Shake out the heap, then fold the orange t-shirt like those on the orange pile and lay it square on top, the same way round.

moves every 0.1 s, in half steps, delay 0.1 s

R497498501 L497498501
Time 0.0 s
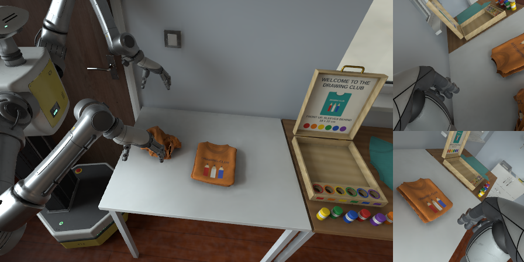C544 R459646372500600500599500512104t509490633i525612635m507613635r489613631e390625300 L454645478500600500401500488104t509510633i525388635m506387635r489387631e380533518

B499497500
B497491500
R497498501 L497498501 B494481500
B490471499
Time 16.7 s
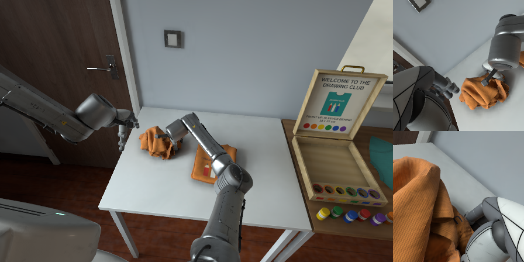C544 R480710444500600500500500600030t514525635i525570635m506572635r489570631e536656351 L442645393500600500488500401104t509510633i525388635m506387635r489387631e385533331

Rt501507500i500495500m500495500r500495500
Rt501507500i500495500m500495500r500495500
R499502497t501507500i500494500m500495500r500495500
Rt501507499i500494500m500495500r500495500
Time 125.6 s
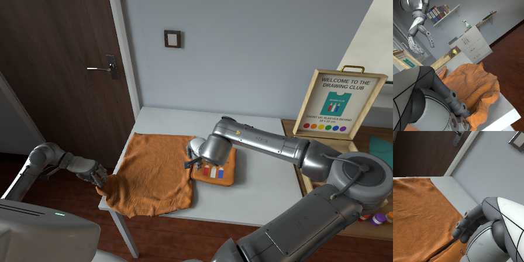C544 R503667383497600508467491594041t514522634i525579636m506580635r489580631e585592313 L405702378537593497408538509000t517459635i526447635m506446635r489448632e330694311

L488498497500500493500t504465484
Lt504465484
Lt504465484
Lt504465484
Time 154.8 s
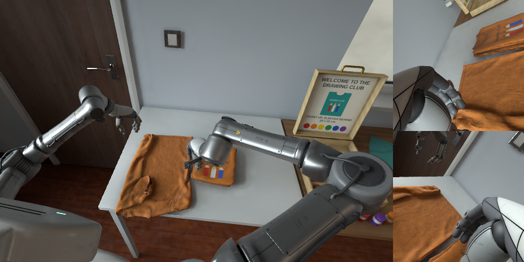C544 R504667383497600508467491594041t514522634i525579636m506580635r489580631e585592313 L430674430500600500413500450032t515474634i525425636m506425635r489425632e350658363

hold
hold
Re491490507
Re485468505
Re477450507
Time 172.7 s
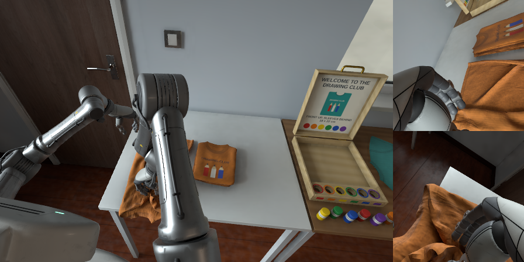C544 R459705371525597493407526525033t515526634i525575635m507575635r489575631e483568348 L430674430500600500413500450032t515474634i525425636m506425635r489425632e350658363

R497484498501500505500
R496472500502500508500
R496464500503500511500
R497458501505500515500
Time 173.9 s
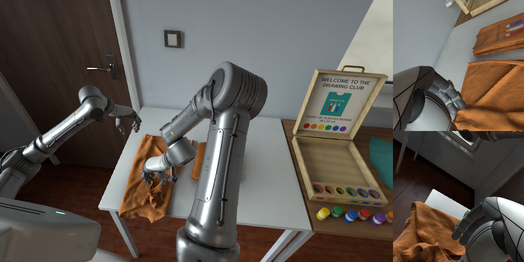C544 R468687373497600501404497526033t515526634i525575635m507575635r489575631e526562343 L430674430500600500413500450032t515474634i525425636m506425635r489425632e350658363

R543490502501500510500 L501498498
R532494500500500507500
R522496499501500505500
R511496497
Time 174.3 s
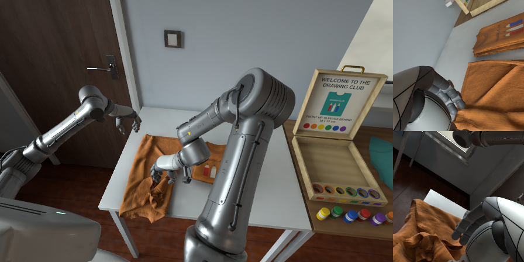C544 R474685373492600502404492526033t515526634i525575635m507575635r489575631e534563341 L430674430500600500413500450032t515474634i525425636m506425635r489425632e350658363

R504498498
hold
hold
hold
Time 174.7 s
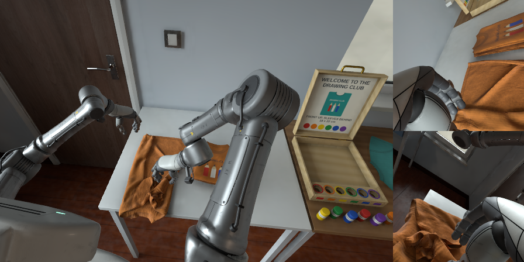C544 R475685373491600502404491526033t515526634i525575635m507575635r489575631e537563341 L430674430500600500413500450032t515474634i525425636m506425635r489425632e350658363

hold
R498506499501500498500
R493514500499498497500
R487528502499498495500
R485538503498498492500
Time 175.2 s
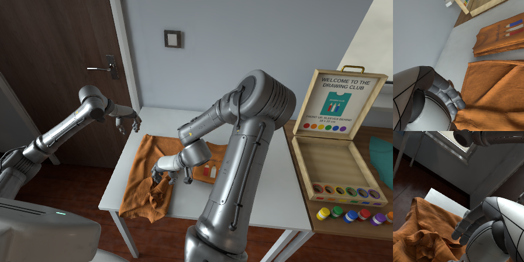C544 R474687373492600502404492525033t515526634i525575635m507575635r489575631e535564342 L430674430500600500413500450032t515474634i525425636m506425635r489425632e350658363

R486542504498498492500
R487542502500496493500
R490544501500496493500
R494544499
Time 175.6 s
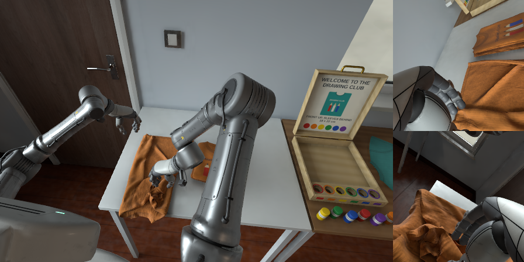C544 R472697374498600500403498523033t515526634i525575635m507575635r489575631e529569348 L430674430500600500413500450032t515474634i525425636m506425635r489425632e350658363

R498544499499498497500
R500542500
R499534497
R499524497
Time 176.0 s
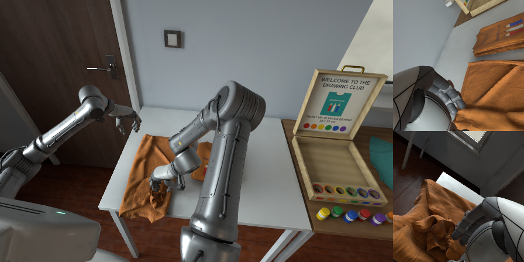C544 R471706375500600499402500522033t515526634i525575635m507575635r489575631e526577352 L430674430500600500413500450032t515474634i525425636m506425635r489425632e350658363

hold
R502504497
hold
hold
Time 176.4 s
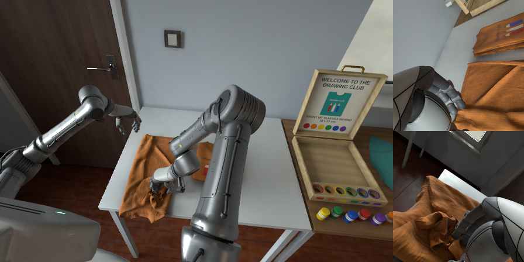C544 R471708374500600500402500522033t515526634i525575635m507575635r489575631e528581354 L430674430500600500413500450032t515474634i525425636m506425635r489425632e350658363

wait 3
R498498499t501503500i500498500m500497500r500497500
R496498500t501505500i500496500m500495500r500495500
R494498499r500495500
R494498499t501504500i500496500m500495500r500495500
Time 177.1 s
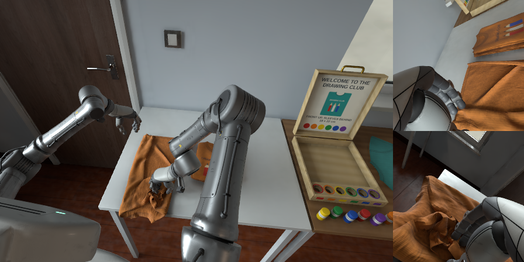C544 R470708375500600500402500522026t515530634i525572635m507572635r489571631e527580354 L430674430500600500413500450032t515474634i525425636m506425635r489425632e350658363

R494498499t501504500i500496500m500495500r500495500
R496500500m500495500r500495500
R496500500t501504500i500496500m500495500r500495500
R496498500t501504500i500496500m500495500r500495500
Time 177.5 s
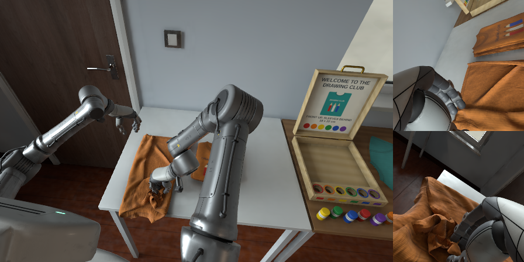C544 R469708375500600500402500522017t516534634i525567635m507566635r489565631e526581354 L430674430500600500413500450032t515474634i525425636m506425635r489425632e350658363

R494498499t501504500m500495500r500495500
R494498499t501504500i500496500m500495500r500495500
R496500500t501504500i500496500m500495500r500495500
R496498500t501504500m500495500r500495500
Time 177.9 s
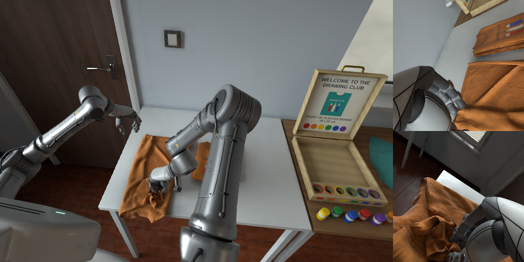C544 R468708375500600500402500522006t517539634i524562635m507560635r489559631e525581354 L430674430500600500413500450032t515474634i525425636m506425635r489425632e350658363

Rt501504500i500496500m500495500r500495500
Rt501504500i500496500m500495500r500495500
Rt501504500i500496500m500495499r500496500
Rt501505500i500495500m500495499
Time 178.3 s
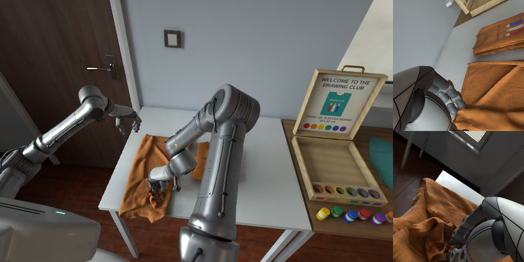C544 R467708375500600500402500522000t517542635i525558635m507555636r489553632e524580354 L430674430500600500413500450032t515474634i525425636m506425635r489425632e350658363

Rt501507500i500495500
Rt500502499i500494499
Rt501511497i499494498m499494498
Rt503524491i497488495m499491495
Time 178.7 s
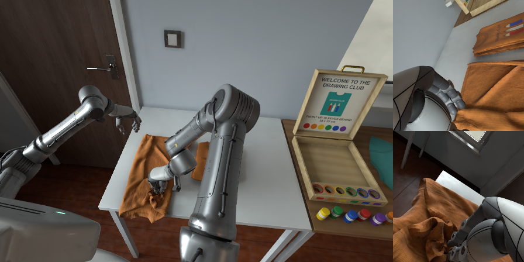C544 R467708375500600500402500522000t517541636i526555636m507554637r489552632e524581354 L430674430500600500413500450032t515474634i525425636m506425635r489425632e350658363

Rt505535485i495483492m498489494
Rt505537483i495481491m498488493
Rt505536483
Rt504534484
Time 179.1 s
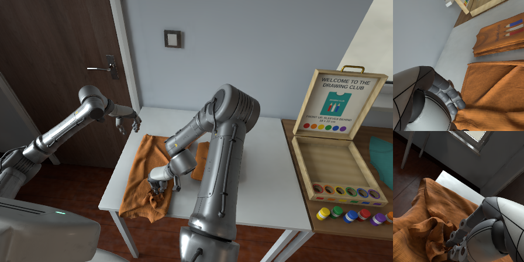C544 R467708375500600500402500522000t517544635i528555636m504552636r489551632e524581354 L430674430500600500413500450032t515474634i525425636m506425635r489425632e350658363

R497492498t504533484
R492482498t504533484
R489476498t504533484
R492476498t504533484
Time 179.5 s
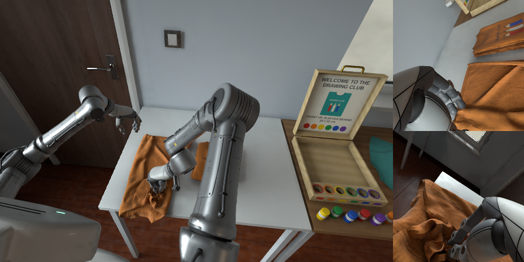C544 R467707375500600500402500522000t518546635i526557637m503551635r489550631e524579354 L430674430500600500413500450032t515474634i525425636m506425635r489425632e350658363

R492478498t504533484
R492480498t504533484
R494486499t504533484
Rt504533484
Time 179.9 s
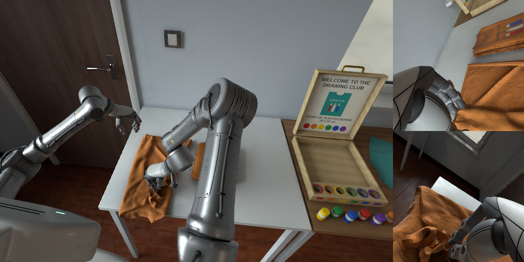C544 R464702375500600500402500522000t518546635i526557637m503551635r489550631e521574352 L430674430500600500413500450032t515474634i525425636m506425635r489425632e350658363

R501498498t504533484
Rt504532484
Rt504532484
Rt504532484
Rt504532484
Rt504532484e506506501
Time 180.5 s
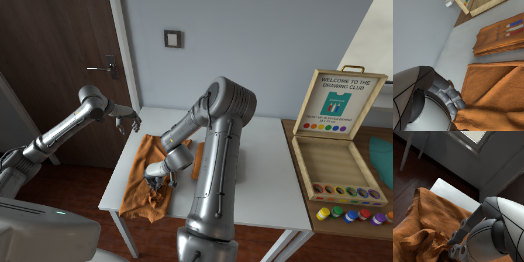C544 R464702376500600500402500522000t518546635i526557637m503551635r489550631e520574352 L430674430500600500413500450032t515474634i525425636m506425635r489425632e350658363

Rt504532484e515508502
Rt504532484
Rt504532484e513506501
Rt504532484
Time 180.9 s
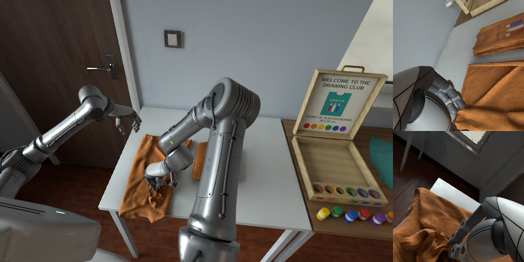C544 R464702375500600500402500522000t518546635i526557637m503551635r489550631e524575352 L430674430500600500413500450032t515474634i525425636m506425635r489425632e350658363

Rt504532484e509506501
R496496500501502498500t504532484
R489494498500502496500t504532484
R482492499501500491500t504532484
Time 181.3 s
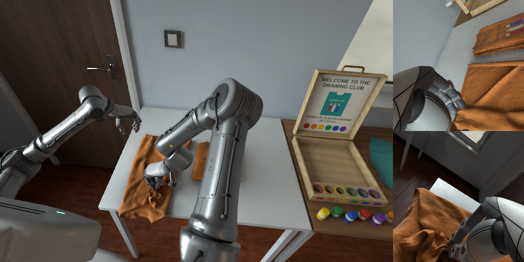C544 R463701376501600499403502523000t518546635i526557637m503551635r489550631e522575352 L430674430500600500413500450032t515474634i525425636m506425635r489425632e350658363

R475492499499500490500t504532484
R470492499497500489500t504532484
R470494499496500486500t504532484
R472498500497500485500t504532484
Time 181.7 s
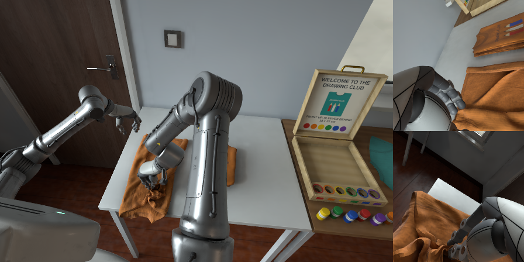C544 R458700376510599498403510523000t518546635i526557637m503551635r489550631e507570351 L430674430500600500413500450032t515474634i525425636m506425635r489425632e350658363

R472502500499500486500t504532484
R473506498498500487500t504532484
R475508499498500487500t504532484
R478510498498500487500t504532484
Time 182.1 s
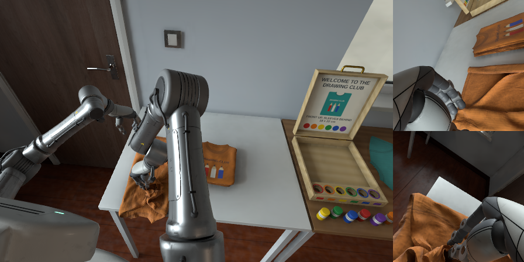C544 R453701376518598496404519522000t518546635i526558637m503551635r489550631e493568350 L430674430500600500413500450032t515474634i525425636m506425635r489425632e350658363

R480510498499500490500t504532484
R485508498499500495500t504532484
R494506499500500496500t504532484e481510501
Rt504532484e494508503
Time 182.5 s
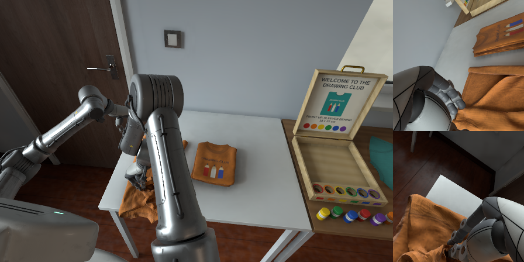C544 R449703376525597495406525522000t518546635i526558637m503551635r489550631e480569348 L429674430500600500413500450032t515474634i525425636m506425635r489425632e351658363

R501498498500500500500t504532484
Rt504532484
Rt504532484
Rt504532484
Rt504532484
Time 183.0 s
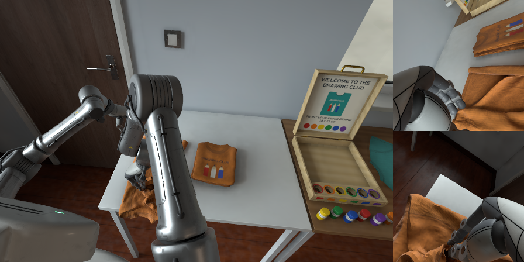C544 R449703376525597495406526522000t518546635i526558637m503551635r489550631e480569348 L430674430500600500413500450032t515474634i525425636m506425635r489425632e351658363

Rt504532484
Rt504532484
R501502498t504532484
R500506500501500503500t504532484
R502508501500500507500t504532484
R501510503500500507500t504532484
R503508502500500507500t504532484
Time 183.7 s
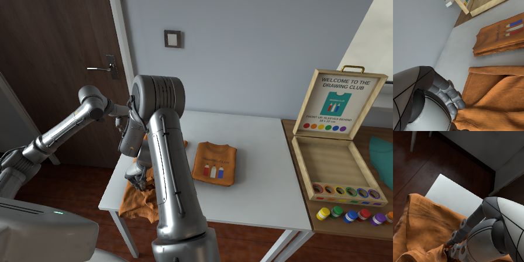C544 R449705377522597495405523522000t518546635i526558637m503551635r489550631e484571350 L429674430500600500413500450032t515474634i525425636m506425635r489425632e351658363

R502504501t504532484
Rt504532484
Rt504532484
Rt504532484
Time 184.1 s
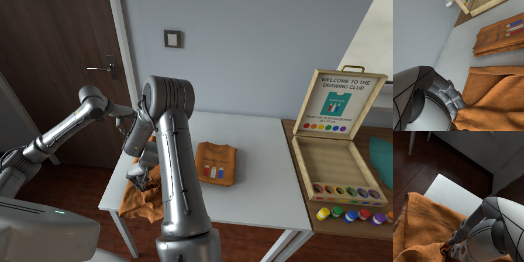C544 R449706377520598495405521522000t518546635i526558637m503550635r489550631e486572351 L430674430500600500413500450032t515474634i525425636m506425635r489425632e350658363

Rt504532484
Rt502522490i496486494m503496497r500504500
Rt499501497i499502498m503510500r500515501
Rt497485499i499513499m503520500r500520502
Rt497479500i500515499r500519501
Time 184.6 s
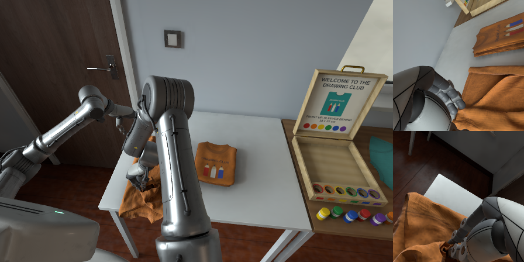C544 R449706377520598495405521522000t518547634i525560637m505553635r489555631e486572351 L430674430500600500413500450032t515474634i525425636m506425635r489425632e351658363

Rt497480501i500514499m501515500r500511499
Rt499491500i500506499r500505499
Rt500498500i500501500m500503500
Rt500501500r500501500
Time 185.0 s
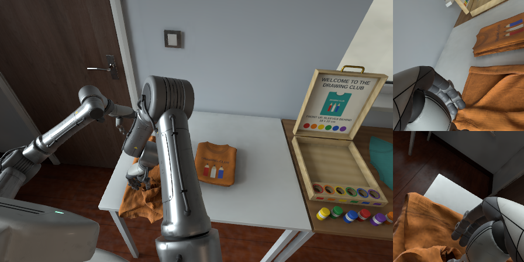C544 R449706377520598495405521522032t515526634i525574635m506574635r489573631e486572351 L430674430500600500413500450032t515474634i525425636m506425635r489425632e351658363

hold
hold
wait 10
R499486497501500503500t500498500i500502500m500502500r500503500e499496497
R497472498503502506500t499494500i500506500m500506500r500506500e509486493
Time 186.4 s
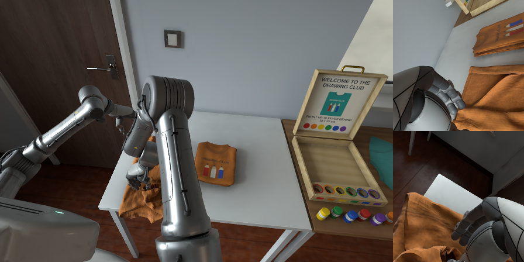C544 R449705377520598495405520522031t515527634i525574635m506574635r489575631e486572351 L430674430500600500413500450032t515474634i525425636m506425635r489425632e351658363

R497454498505504512500t499491500i500509500m500509500r500509500e528474491
R499442497503506515500t499493500
R511438504504512516500
R526446511504518514500
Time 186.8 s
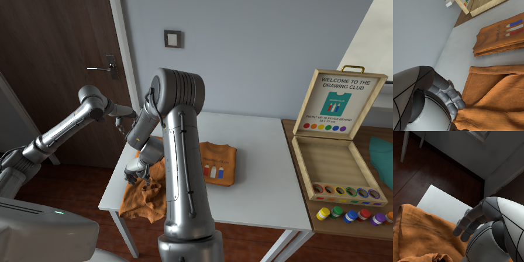C544 R449695378510599498404511528048t513519634i525583635m506583635r489583631e495565348 L430674430500600500413500450032t515474634i525425636m506425635r489425632e351658363

R548456521503522511500
R564466533503522506500
R574474539502520504500
R575480542502520504500
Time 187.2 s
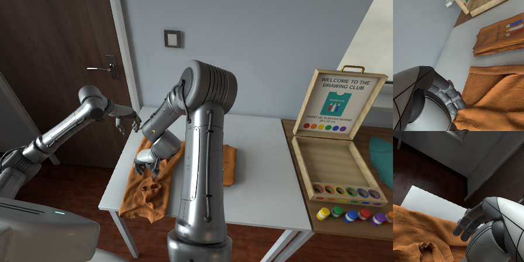C544 R458688383505600499409505540049t513519634i525583635m506583635r489584631e507561346 L430674430500600500413500450032t515474634i525425636m506425635r489425632e350658363

R576484545502520504500
R574486548501518503500
R569488552501520503500
R562490557502520504500
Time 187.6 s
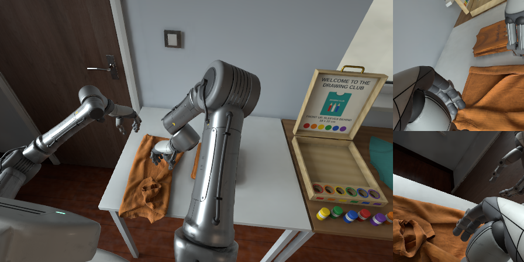C544 R475684394501600499416502554049t513519634i525583635m506583635r489584631e519561344 L430674430500600500413500450032t515474634i525425636m506425635r489425632e350658363

R551496567502514504500
R542500575502508501500
R532504579
R527506581
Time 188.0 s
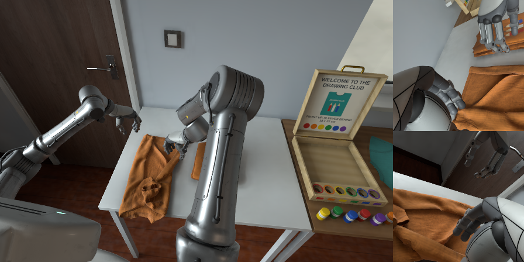C544 R484684410500600500420500560049t513519634i525583635m506583635r489584631e519565347 L430674430500600500413500450032t515474634i525425636m506425635r489425632e350658363

R527510581
R524512581
R521514582
R516516579
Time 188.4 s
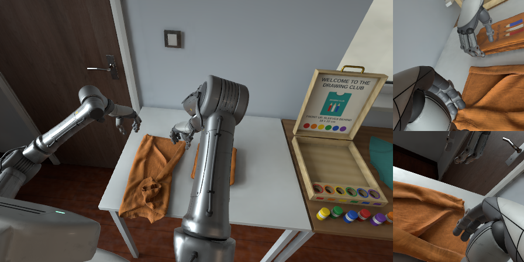C544 R489687427500600499420500560049t513519634i525583635m506583635r489584631e515576354 L430674430500600500413500450032t515474634i525425636m506425635r489425632e350658363

R513518573
R510516562
R508512546
R505508531
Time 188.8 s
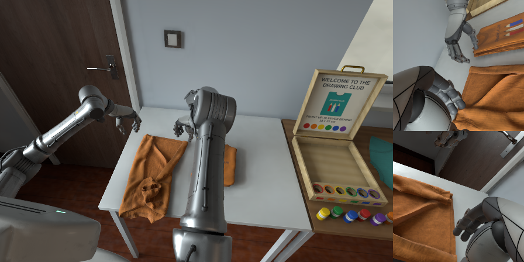C544 R491691441500600499420501560049t513519634i525583635m506583635r489584631e512589359 L430674430500600500413500450032t515474634i525425636m506425635r489425632e350658363

R503504515
hold
R501498498
hold
hold
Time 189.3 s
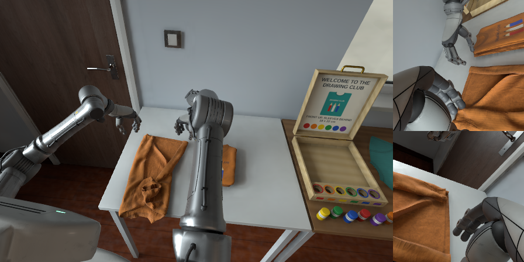C544 R491691443500600500420500560049t513519634i525583635m506583635r489584631e512591360 L430674430500600500413500450032t515474634i525425636m506425635r489425632e350658362

hold
R501506498
R500516500
R496530502
R496538502
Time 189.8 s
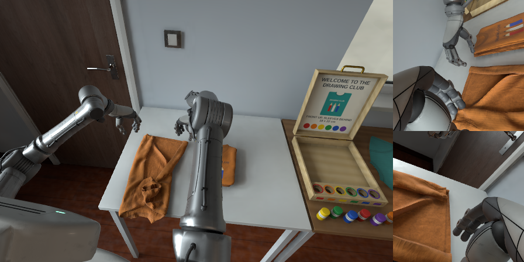C544 R491694444500600500420500560049t513519634i525583635m506583635r489584631e512593361 L430674430500600500413500450032t515474634i525425636m506425635r489425632e350658362

R499544502
R501542503
R500542500
R499542497
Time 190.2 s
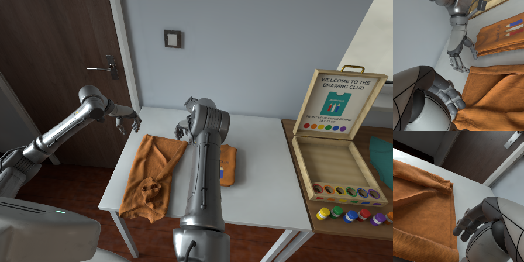C544 R491703445500600500420500560049t513519634i525583635m506583635r489584631e511601362 L430674430500600500413500450032t515474634i525425636m506425635r489425632e350658363

R499532497
R502524497
hold
R502502497
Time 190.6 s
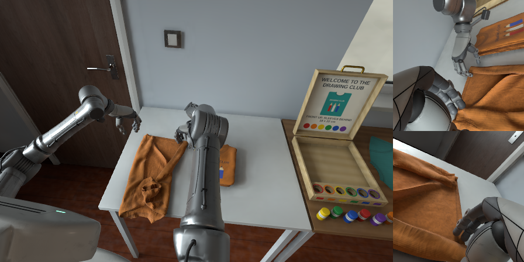C544 R491710445500600500420500560049t513519634i525583635m506583635r489584631e511607363 L430674430500600500413500450032t515474634i525425636m506425635r489425632e350658362

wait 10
Rt500502500i500499500m500499500r500499500
Rt501505500i500495500m500496500r500495500
Rm500495500
Rt501504500i500495500m500496500r500495500
Rt501503500i500495500m500496500r500495500
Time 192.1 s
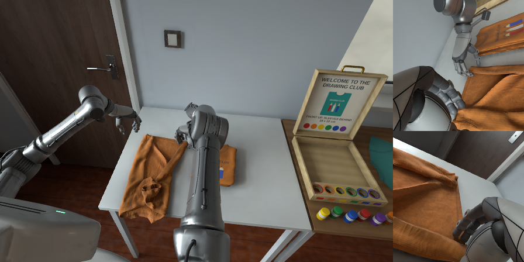C544 R491710445500600500420500560041t514522634i525579635m506580635r489580631e511607363 L430674430500600500413500450032t515474634i525425636m506425635r489425632e350658362

Rt500503500i500495500m500496500r500495500
Rt500503500i500495500m500496500r500495500
Rt500503500i500495500m500496500r500495500
Rt501503500i500495500m500496500r500495500
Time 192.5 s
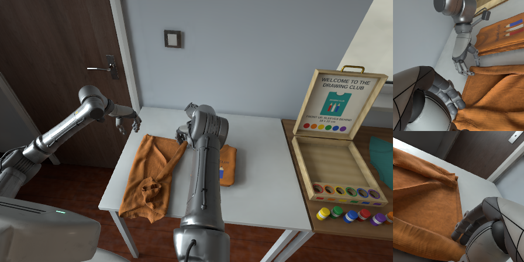C544 R491710445500600500420500560033t515526634i525574635m506575635r489574631e511607363 L430674430500600500413500450032t515474634i525425636m506425635r489425632e350658362

Rt501503500i500495500m500496500r500495500
Rt501504500i500495500m500496500r500495500
Ri500495500m500496500r500495500
Rt501504500i500495500m500495500r500495500
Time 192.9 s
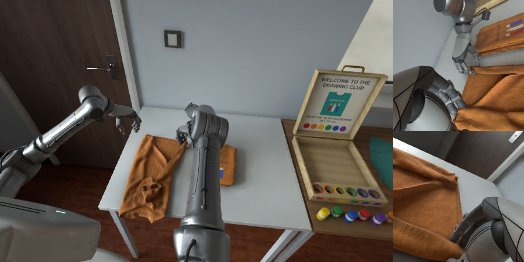C544 R491710445500600500420500560023t515529634i525568636m506570635r489568631e511607363 L430674430500600500413500450032t515474634i525425636m506425635r489425632e350658362

Rt501504500i500494500m500495500r500495500
Ri500494500m500495500r500495500
Rt501504500i500494499m500495500r500495500
Ri500494499m500495500r500495500
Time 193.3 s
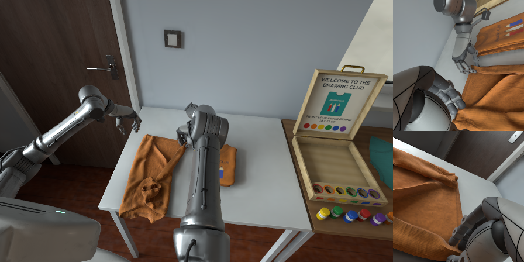C544 R491710445500600500420500560012t516534634i525560636m506564635r489561632e511607363 L430674430500600500413500450032t515474634i525425636m506425635r489425632e350658362

Rt501504500i500495500m500495500r500494500
Rt501504500i500496500m500495500r500494500
Rt501504500i500495499m500495500r500495500
Rt501505500m500495500
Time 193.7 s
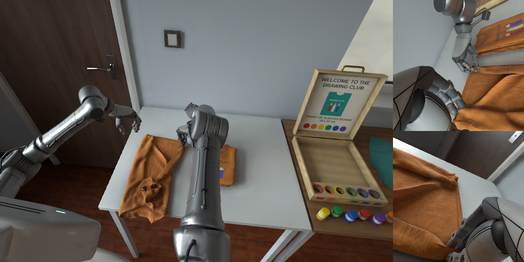C544 R491710445500600500420500560004t516537634i525555636m506558635r489555632e511607363 L430674430500600500413500450032t515474634i525425636m506425635r489425632e350658362

Rt501506500m500494500
hold
Rt501508498i498497499m500497498
Rt502521493i496490496m500493496
